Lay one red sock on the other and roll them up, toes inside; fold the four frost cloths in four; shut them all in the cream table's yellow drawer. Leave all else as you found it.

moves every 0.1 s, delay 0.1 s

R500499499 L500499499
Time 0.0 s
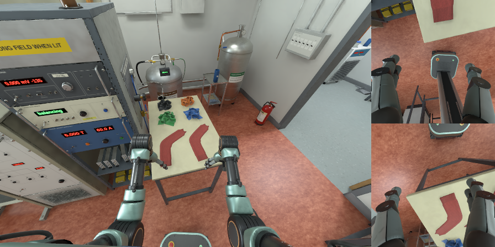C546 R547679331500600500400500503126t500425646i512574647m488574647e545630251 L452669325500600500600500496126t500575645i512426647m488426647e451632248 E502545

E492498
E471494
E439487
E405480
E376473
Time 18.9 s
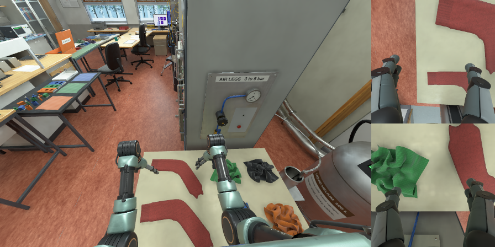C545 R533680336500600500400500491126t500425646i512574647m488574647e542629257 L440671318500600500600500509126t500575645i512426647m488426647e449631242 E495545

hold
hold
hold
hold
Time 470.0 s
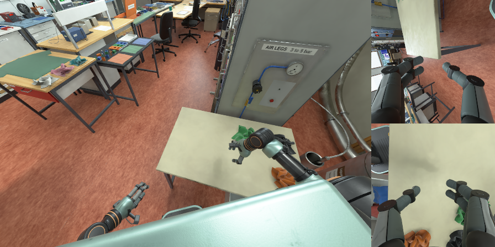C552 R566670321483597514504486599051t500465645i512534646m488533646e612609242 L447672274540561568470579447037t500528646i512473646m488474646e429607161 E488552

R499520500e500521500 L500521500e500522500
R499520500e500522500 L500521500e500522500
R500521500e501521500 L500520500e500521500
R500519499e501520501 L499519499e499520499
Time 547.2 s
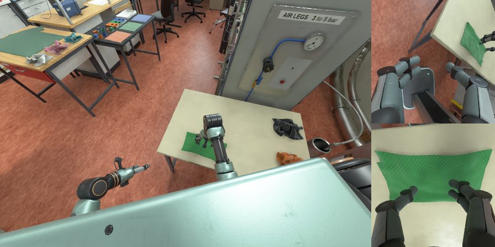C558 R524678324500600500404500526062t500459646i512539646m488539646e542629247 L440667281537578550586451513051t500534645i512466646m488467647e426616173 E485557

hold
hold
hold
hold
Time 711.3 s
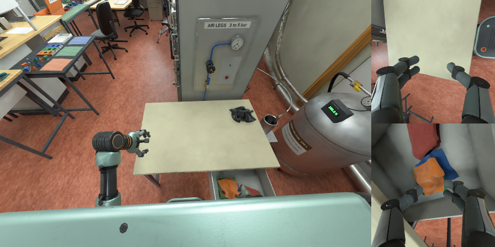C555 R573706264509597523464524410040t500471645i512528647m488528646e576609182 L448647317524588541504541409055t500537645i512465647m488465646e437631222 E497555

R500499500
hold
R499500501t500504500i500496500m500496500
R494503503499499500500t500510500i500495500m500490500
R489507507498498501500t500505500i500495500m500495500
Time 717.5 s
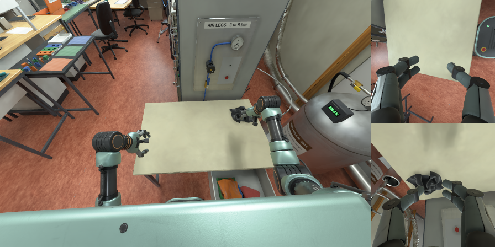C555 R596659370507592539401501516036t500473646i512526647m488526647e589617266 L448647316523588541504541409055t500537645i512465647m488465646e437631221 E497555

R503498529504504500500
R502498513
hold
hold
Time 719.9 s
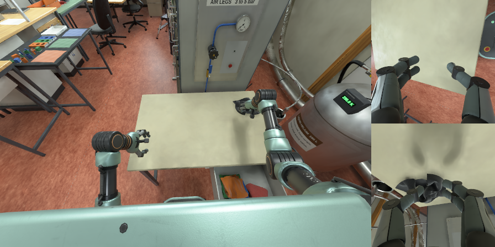C555 R597658381509590543402500521036t500473646i512526647m488526647e584613277 L448647316523588541504541409055t500537645i512465647m488465646e436631221 E497555

R500501508501499501500t500502500i500498500m500497500 L500500499
R500502518503498502500t500503499i500497499m500497499
R499504526504498503500t500510497i500492498m500492498
R499507527504498503500t500503499i500498499m500497499
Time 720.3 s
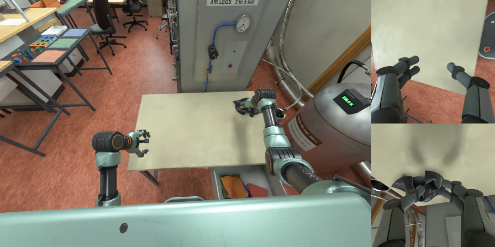C555 R597659386507589545402498520031t500475645i512524646m488524647e583611280 L448647316524588541504541409055t500537645i512465647m488465646e436631221 E497555

R500510523504497503500t500507499i500494499m500494499
R501513518504497503500t500500501i500500501m500499500
R501518513t500497501i500501501m500502501
R500522509
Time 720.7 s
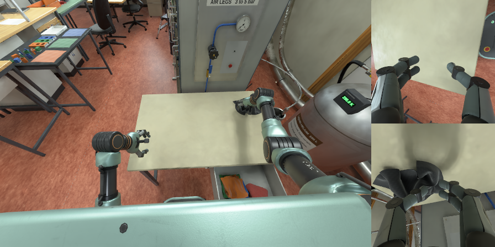C555 R598664395501587549402492516021t500481644i512520646m488519646e581604288 L448647316524588541504541409055t500537645i512465647m488465646e437631221 E497555

R499521505t500497501
R499516501i500501500
R499508499
hold
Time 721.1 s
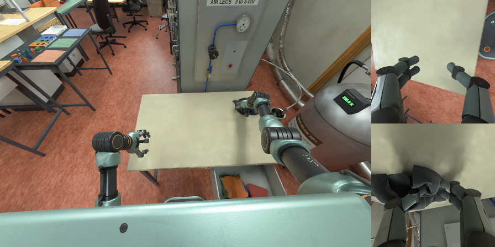C556 R598672398501587549402492516027t500477645i512521646m488522647e579598294 L448647316524588541504541409055t500537645i512465647m488465646e437631220 E497555

R500499499
hold
hold
hold
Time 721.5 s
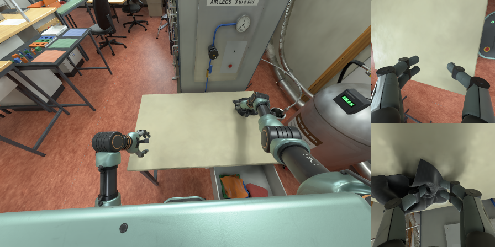C555 R598673398501587549402492516028t500477645i512522646m488522647e579598295 L448647316524588541504541409055t500537645i512465647m488465646e437631221 E497555

hold
R499498498
R499497497
hold
R500498498
hold
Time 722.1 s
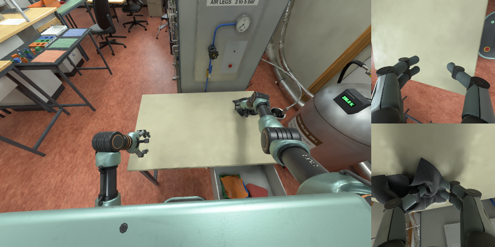C555 R597672398501587550402492516028t500477645i512522646m488522647e579599294 L448647316524588541504541409055t500537645i512465647m488465646e437631221 E497555

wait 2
Rt500505500i500496500m500495500
hold
Rt500505500i500496500m500495500
Rt500505500i500496500m500495500
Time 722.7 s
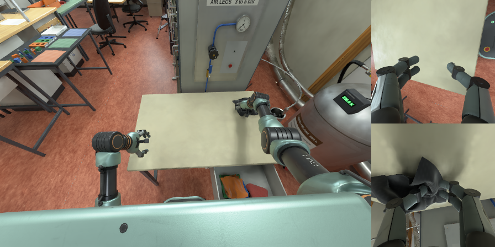C555 R597673398501587549402492516022t500480646i512519646m488519647e579599294 L448647316524588541504541409055t500537645i512465647m488465646e437631221 E497555

Rt500505500i500496500m500495500
Rt500505500i500496500m500495500
Rt500505500i500495500m500495500
Rt500505500m500495500
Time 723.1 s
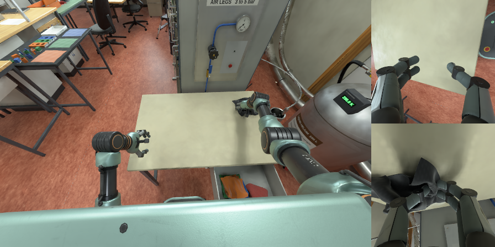C555 R598673397501587549402492516011t500486646i512515646m488513647e579599294 L448647316524588541504541409055t500537645i512465647m488465646e437631221 E497555

Rt500505500i500495500m500494500
Rt500505500i500495500m500494500
Rt500505500i500495500m500494500
Rt500506500i500495500m500493499
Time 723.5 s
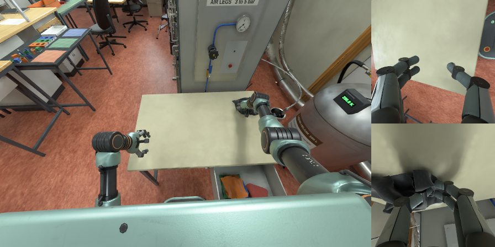C555 R598673397501587549402492516001t500491646i512510647m488508647e579599294 L448647316524588541504541409055t500537645i512465647m488465646e437631221 E497555

Rt500506499i500495500m500493499
Rt500502499i500494500
Ri500493499m500496498
Rt500505498i500497499m500494498
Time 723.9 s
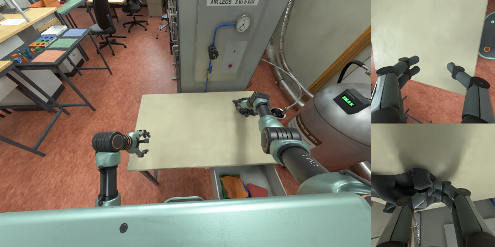C555 R597672398501587549402492516000t500492647i512507648m488507649e579599294 L448647316524588541504541409055t500537645i512465647m488465646e437631221 E497555

Rt500515493i500491495m500488494
Rt500523488i500485492m500481491
Rt500528483i500480489m500476487
Rt500522488i500485492m500481490
Rt500519490i500487493m500484492
Rt500515493i500491495m500487494
hold
Ri500490496
Rm500487494
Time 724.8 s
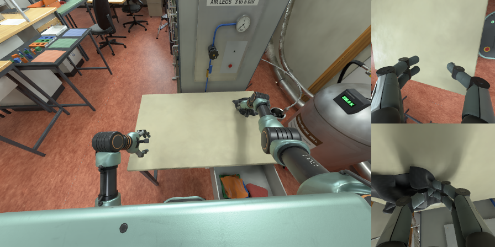C555 R598672398501587549402492516000t500493646i512506647m488505648e579599294 L448647316524588541504541409055t500537645i512465647m488465646e437631221 E497555

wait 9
R489496494498501497500
R478494488496501494500
R467493481494500494500t500516492i500489495
R462494477494499496500m500486493
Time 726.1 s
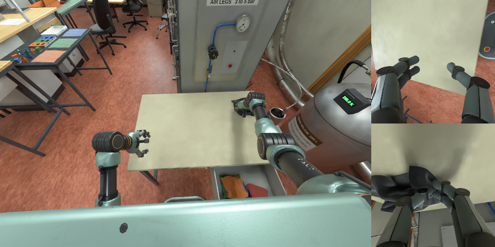C555 R592672394506589546401498517000t500493646i512506647m488505648e576603291 L448647316523588541504541409055t500537645i512465647m488465646e436631220 E497555

R459496474493498499500t500518492i500488495m500485493
R460498473493497502500t500520490i500486494m500483492
R461498474493496503500t500522488i500484492m500481490
R460499473493496503500t500524486i500482491m500479489
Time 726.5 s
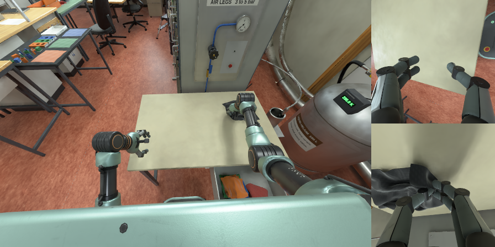C555 R576670384505593537401500514000t500493646i512506647m488505648e570612283 L448647316524588541504541409055t500537645i512465647m488465646e437631221 E497555

R460499473493496503500t500525485i500481490
R460499472493496504500t500526485m500478488
R460499472494495507500
R462499472494495509500t500527484i500480490m500477488
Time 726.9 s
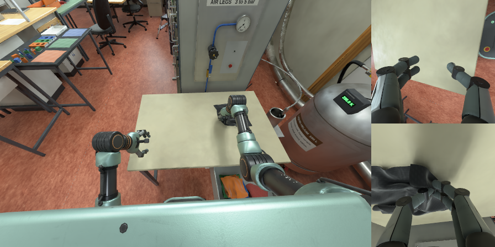C555 R560670373499596529400496508000t500493646i512506647m488505648e563618277 L448647316524588541504541409055t500537645i512465647m488465646e437631221 E497555

R462499471494494511500
R462499472495494512500
R462499472495494512500
R462499472495494512500
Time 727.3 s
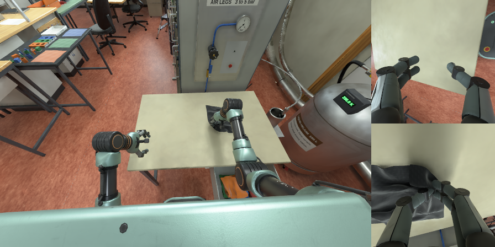C555 R543670361482596521402481501000t500493646i512506647m488505648e558622271 L448647316524588541504541409055t500537645i512465647m488465646e437631221 E497555

R463499472495493512500
R464500472495494512500
R471499477496495510500
R480500484497496507500
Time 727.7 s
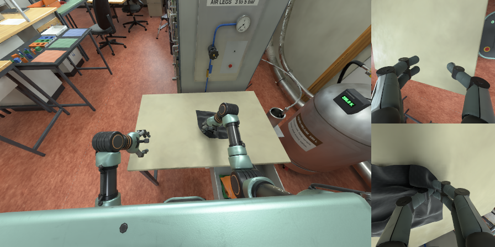C555 R528671350465593512406465495000t500493646i512506647m488505648e554625265 L448647316524588541504541409055t500537645i512465647m488465646e437631221 E497555

R490499492
hold
hold
hold
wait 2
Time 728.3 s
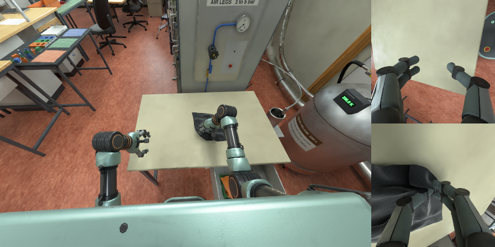C555 R524670347461591509408461493000t500493646i512506647m488505648e552625263 L448647316524588541504541409055t500537645i512465647m488465646e437631221 E497555

R501500500
hold
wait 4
R498499489499500502500
R495499479498500503500
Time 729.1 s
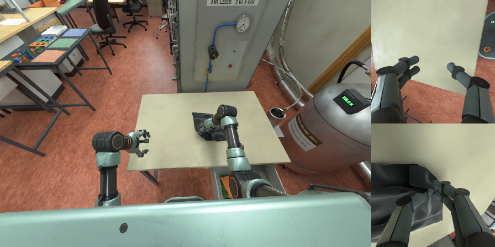C555 R524671347461591509408461493000t500493646i512506647m488505648e552625263 L448647316524588541504541409055t500537645i512465647m488465646e437631221 E497555

R492500469498499505500
R489500464498499506500
R487501461498499507500
R485500461498499508500
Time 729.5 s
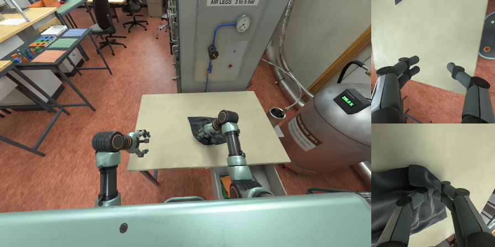C555 R521671337455589507411456493000t500493646i512506647m488505648e552628254 L448647316524588541504541409055t500537645i512465647m488465646e437631221 E497555

R484500462498499509500
R483501464498499509500
R486501471498499507500
R490500480499499505500
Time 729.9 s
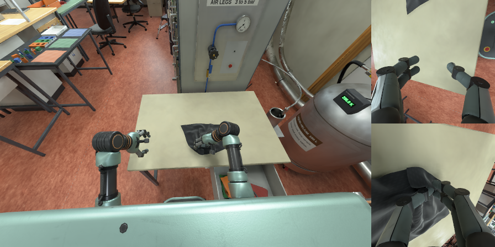C555 R514671321445583504417445494000t500493646i512506647m488505648e550630240 L448647316524588541504541409055t500537645i512465647m488465646e437631221 E497555

R494499489
R498500495499500501500
hold
R501499500500500500500
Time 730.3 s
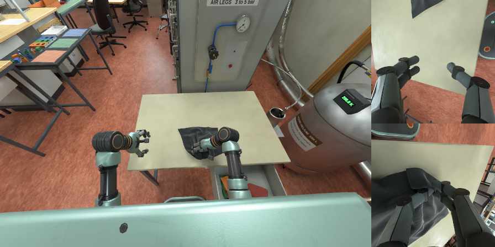C555 R511671316441581502419441494000t500493646i512506647m488505648e549630235 L448647317524588541504541409055t500537645i512465647m488465646e437631221 E497555

hold
hold
R500498499t500526485i500481490m500478488
Rt500516490i500489494m500487492
R500496500t500497497i500506498m500505497
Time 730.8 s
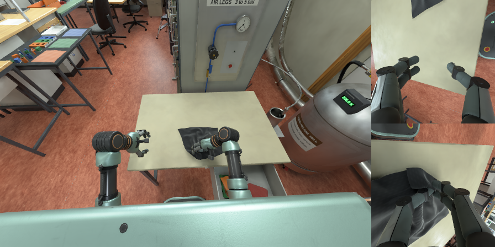C555 R512671316441581502419442494000t500493646i512506647m488505648e549631235 L448647316524588541504541409055t500537645i512465647m488465646e437631221 E497555

R500496500t500483499i500517499m500516498
R500495500t500480500i500519500m500519499
R500496499i500515501m500516501
R500495499t500494501i500506501m500508501
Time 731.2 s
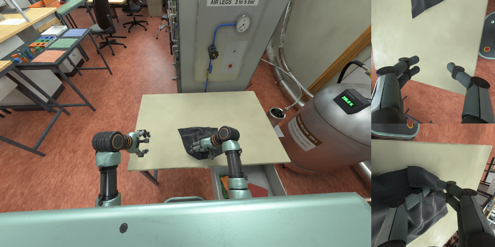C555 R512670316441581502419441494019t500481645i512518646m488517646e549630236 L448647316524588541504541409055t500537645i512465647m488465646e437631221 E497555

R500496499t500499500m500502500
R500496499
R500496499
R500495499
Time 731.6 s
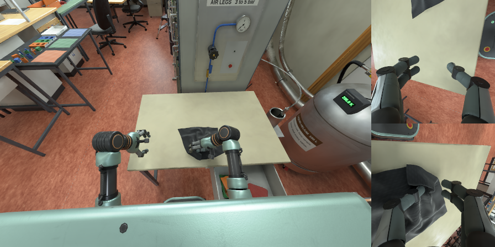C555 R511668316441581502419442494032t500475645i512524647m488524646e548630236 L448647316524588541504541409055t500537645i512465647m488465646e437631221 E497555

R501495499
R501495499
R500496499
hold
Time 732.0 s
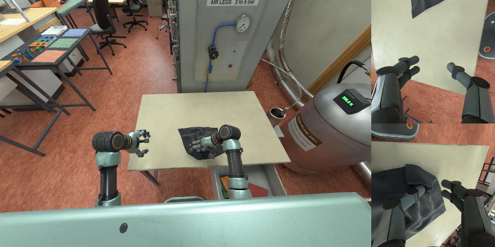C555 R512667316441581502419442494032t500475645i512524647m488524646e548630236 L448647316524588541504541409055t500537645i512465647m488465646e437631221 E497555

hold
hold
R500497500 L500497499
R501493500e500494501 L500493499e500494500
R500486499e500486500 L500486499e501486500
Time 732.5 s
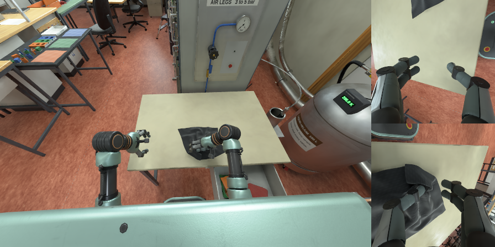C555 R511666316441581502419442494032t500475645i512524647m488524646e548630236 L448647316524588541504541409055t500537645i512465647m488465646e437631221 E497555

R500480499e500479500 L501479499e501479500
R500475498e500477500 L501474499e500478502
R501472499e500478501 L500471499e500478503
R501473499e500478501 L500473499e499478503
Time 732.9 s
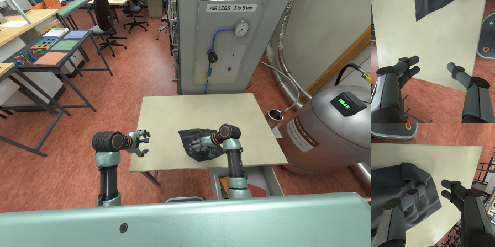C555 R511666316441581502419441494032t500475645i512524647m488524646e548630236 L448647316524588541504541409055t500537645i512465647m488465646e437631221 E497555

R500476500e500478501 L500477499e500478501
R500478499e500478500 L500479499e500478500
R500478499e500478500 L500479499e500479500
R500477499e500478500 L500477499e500478500
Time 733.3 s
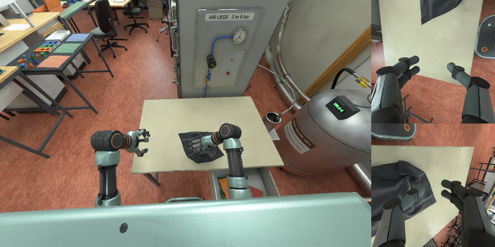C555 R511665316441581502419442494032t500475645i512524647m488524646e548630236 L448646316524588541504541409055t500537645i512465647m488465646e437631222 E497555

R500478499e500478500 L500478499e500478500
R500477499e500478500 L500477499e500478501
R500477499e500478500 L501477499e500478501
R500478499e500478500 L501477499e501478500
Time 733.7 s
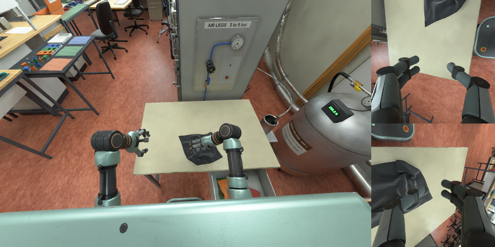C555 R511665316441581502419442494032t500475645i512524647m488524646e548630236 L448646316524588541504541409055t500537645i512465647m488465646e437631222 E497555

R500478499e500478500 L500478499e500478500
R501479499e500478500 L500479499e500477499
R501484499e501478499 L500484499e500478497
R500492499e501486499 L500491499e501486497
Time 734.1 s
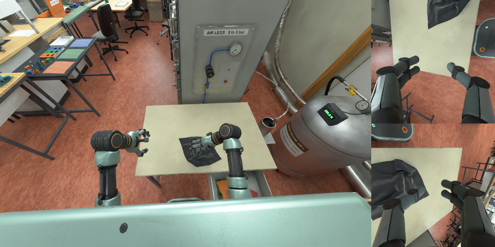C555 R511665316441581502419442494032t500475645i512524647m488524646e548630236 L448646316524588541504541409055t500537645i512465647m488465646e437631222 E497555

R500497499
hold
hold
hold
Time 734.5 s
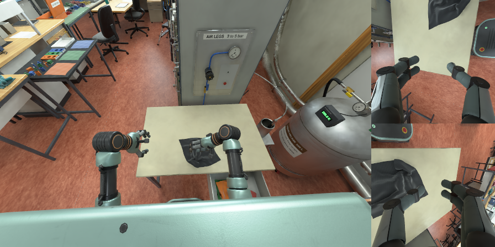C555 R511667316441581502419441494032t500475645i512524647m488524646e548630236 L448648316524588541504541409055t500537645i512465647m488465646e437631221 E497555

hold
B500500494
B500500479
L501499499 B500500460
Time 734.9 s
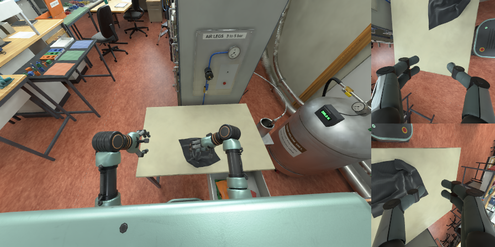C555 R512666316441581502419442494032t500475645i512524647m488524646e548630236 L448648316524588541504541409055t500537645i512465647m488465646e437631221 E497555

B500500448
B500500447
B500500456
B500500476
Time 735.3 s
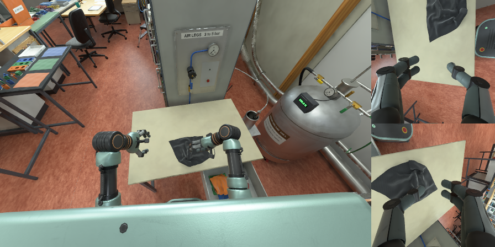C555 R511667316441581502419441494032t500475645i512524647m488524646e548630237 L448648316524588541504541409055t500537645i512465647m488465646e437631220 E497555

hold
hold
hold
hold
